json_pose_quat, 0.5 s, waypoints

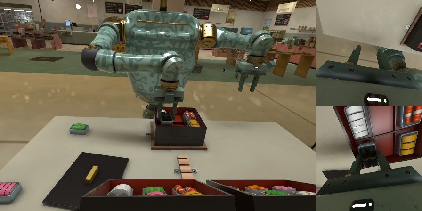R 417 14 120, 0 1 -100, 0 100 1, 45. L 289 398 209, -1 0 -100, 0 -100 0, 48. Base. Camera 1019 -78 447, -90 8 -42, 6 100 7
{"right": {"position": [0.417, 0.014, 0.120], "rotation": [0.001, -0.001, -1.000, -0.005], "gripper": 0.045}, "left": {"position": [0.289, 0.398, 0.209], "rotation": [0.000, -1.000, 0.000, 0.003], "gripper": 0.048}, "base": [0.000, 0.000, 0.000]}

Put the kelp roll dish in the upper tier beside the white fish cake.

{"right": {"position": [0.420, 0.011, 0.109], "rotation": [0.001, 0.004, -1.000, -0.005], "gripper": 0.043}}
